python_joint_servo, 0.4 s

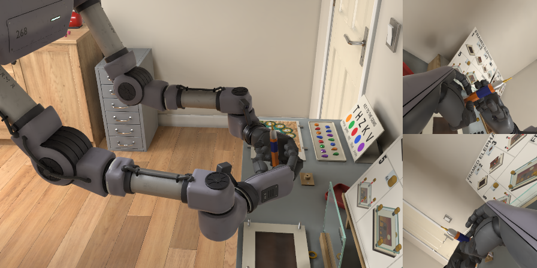R joints 29 -3 59 95 -59 -5, 620 14 225, -12 99 8, 99 11 6, 32, tips 15 23 125, 23 70 126, 5 71 125, -11 40 66, -27 38 59. L joints 20 -2 73 83 -48 5, 619 28 190, 8 -100 -4, -100 -8 1, 3, tips 14 -33 107, 22 -56 109, 5 -44 63, -12 -42 56, -28 -40 51. Torso joints 632. Base. Camera 703 -782 712, -27 83 -49, 96 29 -3
right.servo_j([0.509, -0.048, 1.036, 1.663, -1.022, -0.092])
right.gripper.move(0.032)
right.move_thumb(0.015, 0.023, 0.125)
right.move_index(0.023, 0.070, 0.126)
right.move_middle(0.005, 0.071, 0.125)
right.move_ring(-0.011, 0.040, 0.066)
right.move_little(-0.027, 0.038, 0.059)
left.servo_j([0.349, -0.032, 1.270, 1.448, -0.841, 0.081])
left.gripper.move(0.003)
left.move_thumb(0.014, -0.033, 0.107)
left.move_index(0.022, -0.056, 0.109)
left.move_middle(0.005, -0.044, 0.063)
left.move_ring(-0.012, -0.042, 0.056)
left.move_little(-0.028, -0.040, 0.051)
torso.move(0.632)
base.move(0.000, 0.000, 0.000)

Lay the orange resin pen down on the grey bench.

right.servo_j([0.400, 0.070, 1.257, 1.585, -1.053, 0.056])
right.move_index(0.022, 0.070, 0.126)
left.servo_j([0.334, 0.028, 1.301, 1.379, -0.878, 0.052])
left.gripper.move(0.000)
left.move_thumb(0.017, -0.039, 0.105)
left.move_index(0.021, -0.049, 0.105)
left.move_ring(-0.011, -0.041, 0.056)
left.move_little(-0.027, -0.040, 0.051)
